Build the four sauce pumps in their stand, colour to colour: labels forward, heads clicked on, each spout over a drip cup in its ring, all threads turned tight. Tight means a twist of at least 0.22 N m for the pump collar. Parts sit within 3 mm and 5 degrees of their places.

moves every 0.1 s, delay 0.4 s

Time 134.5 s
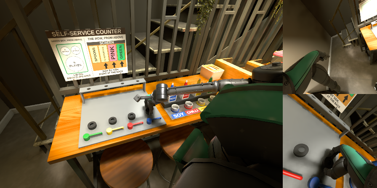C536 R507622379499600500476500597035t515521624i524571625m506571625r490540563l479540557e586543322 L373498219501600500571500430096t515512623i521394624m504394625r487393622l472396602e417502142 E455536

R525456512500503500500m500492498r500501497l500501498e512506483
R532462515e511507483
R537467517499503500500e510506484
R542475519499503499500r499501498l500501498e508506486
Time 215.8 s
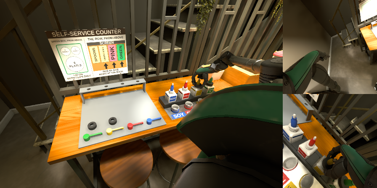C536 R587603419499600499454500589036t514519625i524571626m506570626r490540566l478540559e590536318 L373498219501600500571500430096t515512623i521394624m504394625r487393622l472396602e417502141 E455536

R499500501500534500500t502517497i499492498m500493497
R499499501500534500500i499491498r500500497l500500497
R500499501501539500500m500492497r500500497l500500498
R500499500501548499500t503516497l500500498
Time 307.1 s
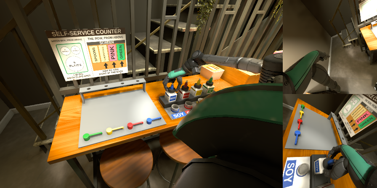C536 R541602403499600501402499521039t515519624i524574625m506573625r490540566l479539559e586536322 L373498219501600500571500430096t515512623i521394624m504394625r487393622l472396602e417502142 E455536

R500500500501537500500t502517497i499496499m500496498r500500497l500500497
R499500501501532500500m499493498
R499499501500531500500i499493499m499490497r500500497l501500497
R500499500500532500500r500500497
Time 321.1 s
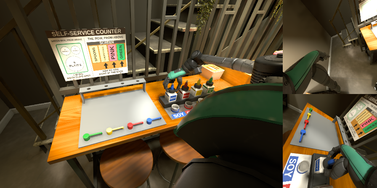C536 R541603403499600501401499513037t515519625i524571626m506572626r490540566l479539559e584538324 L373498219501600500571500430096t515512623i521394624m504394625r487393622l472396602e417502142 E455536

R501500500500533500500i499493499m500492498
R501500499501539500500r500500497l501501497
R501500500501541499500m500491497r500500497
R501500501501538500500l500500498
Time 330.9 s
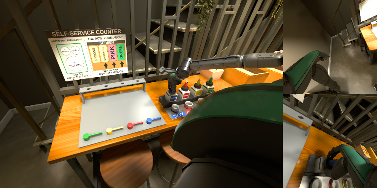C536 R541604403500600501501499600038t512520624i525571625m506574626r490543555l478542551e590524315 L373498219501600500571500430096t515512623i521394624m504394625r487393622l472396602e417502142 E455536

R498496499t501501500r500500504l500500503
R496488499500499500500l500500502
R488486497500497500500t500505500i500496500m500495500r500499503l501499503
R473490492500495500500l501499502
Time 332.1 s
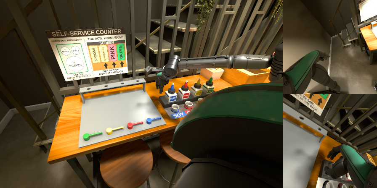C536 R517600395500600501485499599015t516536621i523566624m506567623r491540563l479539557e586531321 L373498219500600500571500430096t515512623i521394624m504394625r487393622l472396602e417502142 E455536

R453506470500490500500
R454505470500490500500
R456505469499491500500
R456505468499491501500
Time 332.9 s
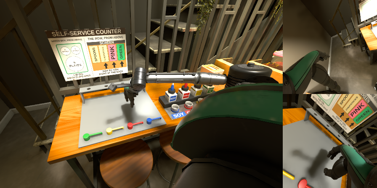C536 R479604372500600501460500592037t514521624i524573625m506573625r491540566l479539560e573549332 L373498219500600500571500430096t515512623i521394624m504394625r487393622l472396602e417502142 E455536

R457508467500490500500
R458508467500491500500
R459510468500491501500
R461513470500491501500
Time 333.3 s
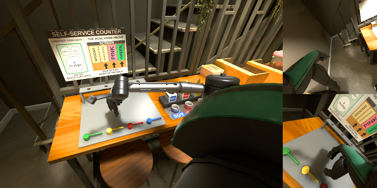C536 R460607358500600500448500586037t514521624i524573625m506573625r491540566l479539560e559559336 L373498219500600500571500430096t515512623i521394624m504394625r487393622l472396602e417502142 E455536

R469514476500493500500
R481514484500496500500
R491510492e492503499
R497505498
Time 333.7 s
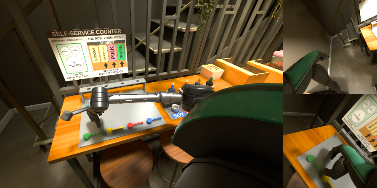C536 R442611344500600500437500577037t514521624i524573625m506573625r491540566l479539560e543569337 L373498219500600500571500430096t515512623i521394624m504394625r487393622l472396602e417502142 E455536

hold
R501500500
hold
R500503500
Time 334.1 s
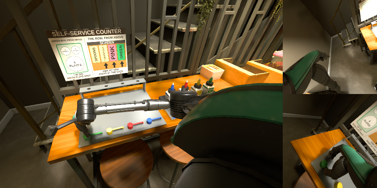C536 R433617336500600500431500573037t514521624i524573625m506573625r491540566l479539560e534573335 L373498219501600500571500430096t515512623i521394624m504394625r487393622l472396602e417502142 E455536

R500509500499499500500
R500513500
R501513500
R501511500500500501500t501505500i500495500m500496500
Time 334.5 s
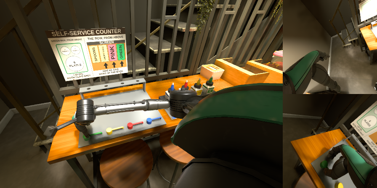C536 R432617336500600500432500573037t514521624i524573625m506573625r491540566l479539560e534573335 L373498219500600500571500430096t515512623i521394624m504394625r487393622l472396602e417502142 E455536

R500509500
R500506500t500505500i500495500m500496500
R500503500t500504500i500495500m500496500
Rt500503500i500495500m500496500
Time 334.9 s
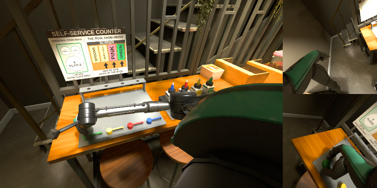C536 R432621336500600499431500572037t514521624i524573625m506573625r491540566l479539560e534574334 L373498219501600500571500430096t515512623i521394624m504394625r487393622l472396602e417502142 E455536

Rt500504500i500495500m500496500
Rt500499500i500500499m500496500
Ri500501500m500496501
Rt500502500i500498500m500501500
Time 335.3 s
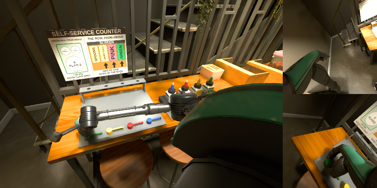C536 R432624336499600499431500572026t515526624i524567625m506568625r491540566l479539560e535575334 L373498219501600500571500430096t515512623i521394624m504394625r487393622l472396602e417502142 E455536

Rt501510498i499494499m500497498r499500499l500500499
R500500499t501514497i499492498m500496497r500500497l501500497
R499499499t501510497i499494498m500496498r500500497
Rt501512497i499493498m500495499r500500497l501501497
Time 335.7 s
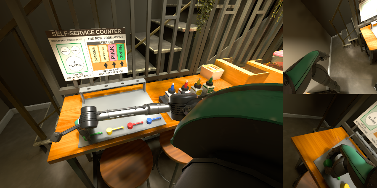C536 R432624336499600500431500572023t515526625i524565626m506565625r491540566l479539560e535575334 L373498219501600500571500430096t515512623i521394624m504394625r487393622l472396602e417502142 E455536

Rt501514496i499492498m500494498r500500497l501500497
Rt502515496r500500497l500500498
Rt502516496i498491498m500493498r500500497l500500498
R500499500r500500497l500500498
R500496500t502517495i498490497l500501498
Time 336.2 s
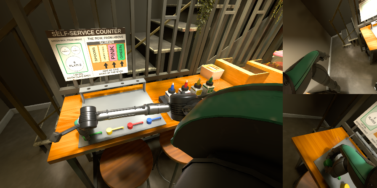C536 R432624336499600500431500572021t515528624i524564625m506564625r490540562l479539556e535575334 L373498219501600500571500430096t515512623i521394624m504394625r487393622l472396602e417502142 E455536

R501491500m499493497r500501498l500501498
R504484501500501500500
R510479504500503500500t502518495l500501499
R523480509500506500500m500493497r499501499l500501499
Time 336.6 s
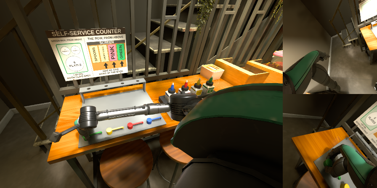C536 R432624336499600499431500572020t515528624i524564626m507564625r491540559l479539553e535575334 L373498219501600500571500430096t515512623i521394624m504394625r487393622l472396602e417502142 E455536

R537483514500509500500i498489496
R546486517499511500500t503520494m500492497r499501499l500501499e539481503
R549487518499512500500t503521493i498488496r500502499e541477501
R550488519500513499500e542475498
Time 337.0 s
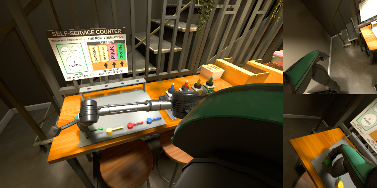C536 R437616338499600500434499575020t515529624i524564626m506564625r490541557l478541552e539572335 L373498219501600500571500430096t515512623i521394624m504394625r487393622l472396602e417502142 E455536

R550488519500513499500
R550489519500512500500
R550490519499512500500
R550490519499512500500
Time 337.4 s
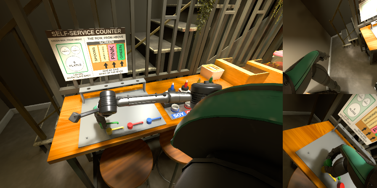C536 R455611344498600499446500584020t515529624i523564625m506564625r490543556l478542551e552566336 L373498219501600500571500430096t515512623i521394624m504394625r487393622l472396602e417502142 E455536

R550490519500512500500
R550490520500512499500
R549489520500512499500
R549489521500512500500
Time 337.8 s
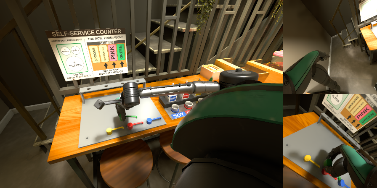C536 R479606354498600499465500594020t515529624i524564625m506564625r490543556l478542551e574548331 L373498219501600500571500430096t515512623i521394624m504394625r487393622l472396602e417502142 E455536

R549490521500513500500
R549490522500513500500e516471473
R548490523500512500500
R548490524500512500500
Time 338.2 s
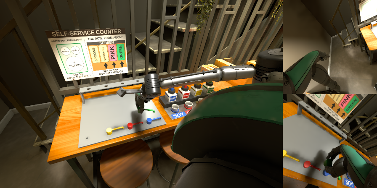C536 R497602361498600500480500598020t515529624i524564625m506564625r490543556l478542551e584534324 L373498219501600500571500430096t515512623i521394624m504394625r487393622l472396602e417502142 E455536

R548490524500512499500
R548489524500512499500
R547489525500512500500
R547490525500513500500
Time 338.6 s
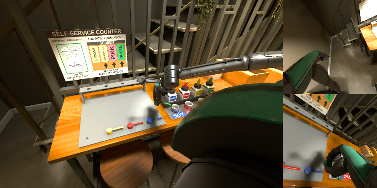C536 R518598371497600500499500600020t515529624i524564625m506564625r490543556l478542551e591520312 L373498219501600500571500430096t515512623i521394624m504394625r487393622l472396602e417502142 E455536

R547490526500513500500
R547490527500512500500
R546490527500512499500
R546490527501512499500
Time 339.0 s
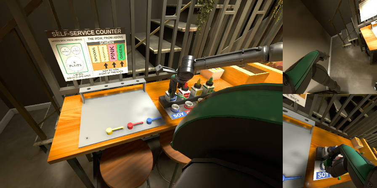C536 R539594382497600500517500599020t515529624i524564625m506564625r490543556l478542551e594513304 L373498219501600500571500430096t515512623i521394624m504394625r487393622l472396602e417502142 E455536

R545490528501512500500
R545490528500512500500
R545490528500513500500
R545490529501513499500
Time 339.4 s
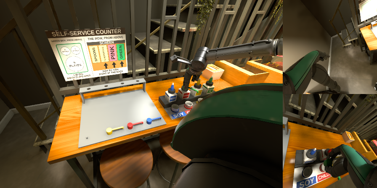C536 R559590394497600501535500594020t515529624i524564625m506564625r490543556l478542551e594511302 L373498219501600500571500430096t515512623i521394624m504394625r487393622l472396602e417502142 E455536

R545492529501512499500
R545493529501512499500
R545494529501512500500
R543496528500512500500
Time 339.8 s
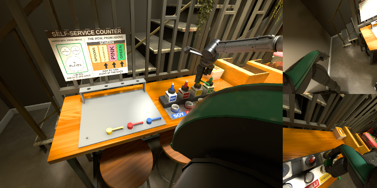C536 R578585406497600501552501586020t515529624i524564625m506564625r490543556l478542551e593513305 L373498219501600500571500430096t515512623i521394624m504394625r487393622l472396602e417502142 E455536

R539499525501511499500
R529506517501507499500
R517509511501504499500
R507505506
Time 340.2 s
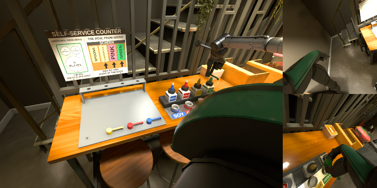C536 R598582419497600502566501575020t515529624i524564625m506564625r490543556l478542551e591520313 L373498219501600500571500430096t515512623i521394624m504394625r487393622l472396602e417502142 E455536

hold
hold
hold
hold
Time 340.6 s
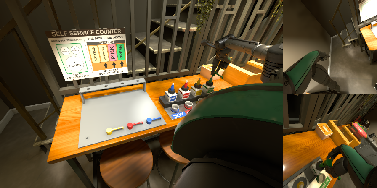C536 R609585425497600503573500569020t515529624i524564625m506564625r490543556l478542551e586530321 L373498219500600500571500430096t515512623i521394624m504394625r487393622l472396602e417502142 E455536

R500500500t502521493m500493498
R501502500499500500500
R501505500498500501500
R500506501498500502500
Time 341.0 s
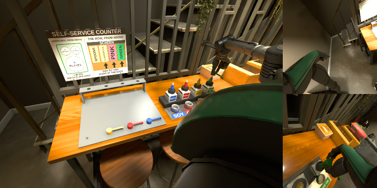C536 R609585426498600503573500569020t515529624i524564625m506564625r490543556l478542551e586530322 L373498219501600500571500430096t515512623i521394624m504394625r487393622l472396602e417502142 E455536

R499506501
R500505500
R500505500
R500504500
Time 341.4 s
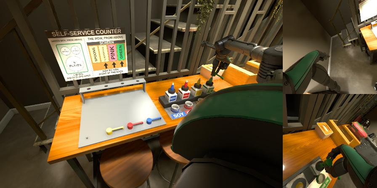C536 R609587426496600501573502569020t514529624i524564626m506564625r490543556l478542551e585532323 L373498219501600500571500430096t515512623i521394624m504394625r487393622l472396602e417502142 E455536

R500506500
R500508500
R500510501
R500510501
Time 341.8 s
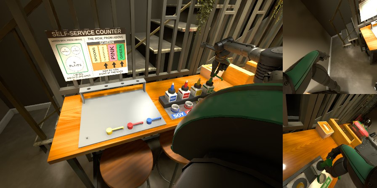C536 R609588426496600501573502569020t514529624i524564626m506564625r490543556l478542551e584533324 L373498219501600500571500430096t515512623i521394624m504394625r487393622l472396602e417502142 E455536

hold
hold
R500505501
R500502501t502516496i499490497m500494498
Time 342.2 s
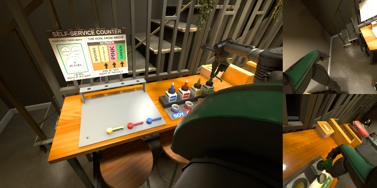C536 R609589426496600502573502568020t514529624i524564625m506564625r490543556l478542551e585533324 L373498219501600500571500430096t515512623i521394624m504394625r487393622l472396602e417502142 E455536

Rt501505499i500497499m500498499
Rt500499500i500501500m500501500
Rt500499500i499502500
Rt500499500i499502500m500502500
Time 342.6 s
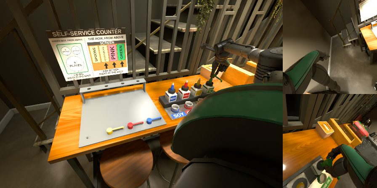C536 R609589426496600501573502568020t514529624i524564626m506564625r490543556l478542551e585533324 L373498219501600500571500430096t515512623i521394624m504394625r487393622l472396602e417502142 E455536

Rt500498500i500502500m500503500
Rt500497500i500503500m500504500
hold
Rt501499500i500502500r500499502l500499501
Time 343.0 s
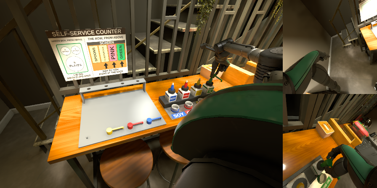C536 R609589426496600501573502569024t514527624i524566626m506565625r490543556l478542551e584533324 L373498219501600500571500430096t515512623i521394624m504394625r487393622l472396602e417502142 E455536

Rr500498506l501498505
R500498500r500499504l500498504
R499492500500500499500r500497504l501498504
R499485499r500498504l501499504
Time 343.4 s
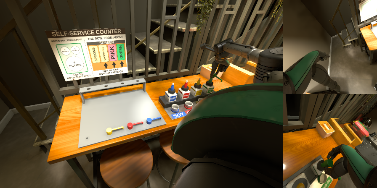C536 R609590426496600501573502569030t514524624i524569626m506570625r490543556l478542551e584533323 L373498219501600500571500430096t515512623i521394624m504394625r487393622l472396602e417502142 E455536

R499484499500500498500l501500504
R500487499499500498500t500502500i500498500m500498500r500501504l500500503
Rt501506499i500497499m500497499r500501502l500500501
R500499500t500502500i500498500m500498500l500500501
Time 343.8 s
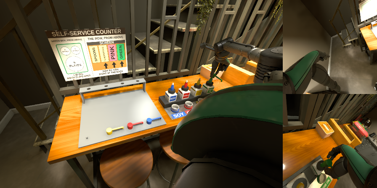C536 R609588426497600501573502569030t515524624i524569626m506570625r490540562l478539556e584533323 L373498219500600500571500430096t515512623i521394624m504394625r487393622l472396602e417502142 E455536

Rt501506499i500497499m500497499l501500500
Rt500500501i500499500m500499500
Rt500503500i500496500m500496500
Rt500502501
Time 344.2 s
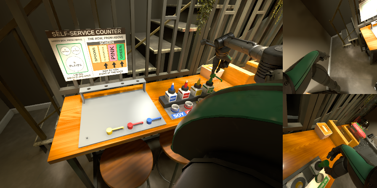C536 R609583425499600500573501569025t515527624i524567625m506567625r490540566l479539559e585532323 L373498219501600500571500430096t515512623i521394624m504394625r487393622l472396602e417502142 E455536

Rt500504500i500496500m500496500
Rt500504500i500496500m500496500
Rt500505500i500496500m500496500
Rt500504500i500496500m500496500
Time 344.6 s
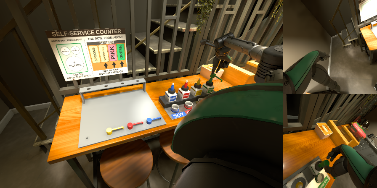C536 R609584425499600500573501569019t515530624i524564625m506564625r490540566l479539559e585532323 L373498219500600500571500430096t515512623i521394624m504394625r487393622l472396602e417502142 E455536

hold
Rt500507498i499496499m500497499r500500499l500500499
Rt499502500i500499500m500499500r500500501l500500501
Rt500505498i500498499m500498499r499500500l499500500
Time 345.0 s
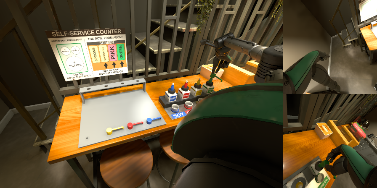C536 R609584425499600500573501569009t515535624i524559625m506560625r490540566l479539559e585532323 L373498219501600500571500430096t515512623i521394624m504394625r487393622l472396602e417502142 E455536

Rt501511496i499495498m500495498r500500498l500500498
R500502500t500501500i500501500m501500500r499500500l501500500
R500505500t500505499i500498500m500498500r500500499l501500499
R500508500t500497501i500501501m500502501r500500497l500500497
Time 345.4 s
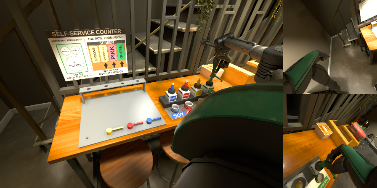C536 R609584425499600500573501569002t515539624i523556625m506557625r490540566l479539559e585532323 L373498219501600500571500430096t515512623i521394624m504394625r487393622l472396602e417502142 E455536

R501509500t500494502i500501501m500501501r500500501l500500501
R501512500i500501501r500500502l500500502
R501516501t499493502r500500502l500500502
R501519501t499492502i501502501m500501501r500500501l500500501
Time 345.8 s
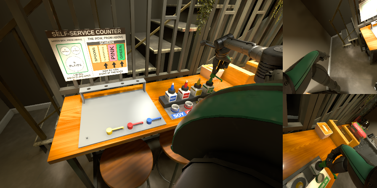C536 R609585426498600500573501569000t515544623i523555625m506555624r490540565l479539558e585532323 L373498219501600500571500430096t515512623i521394624m504394625r487393622l472396602e417502142 E455536

R501520501t499491502i501503501
R500521502t498491502
Rt498491503i501505502
Rm500502502
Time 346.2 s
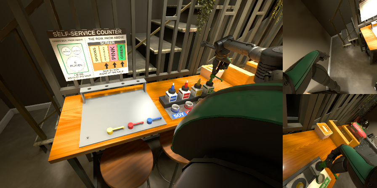C536 R610585427498600502573500568000t516542623i523553624m506555624r490540566l478539559e585532324 L373498219501600500571500430096t515512623i521394624m504394625r487393622l472396602e418502143 E455536

Rt498490503i501506502m500503502
Ri501506502
R501515501t498488502i501507502
R500510501t497488503
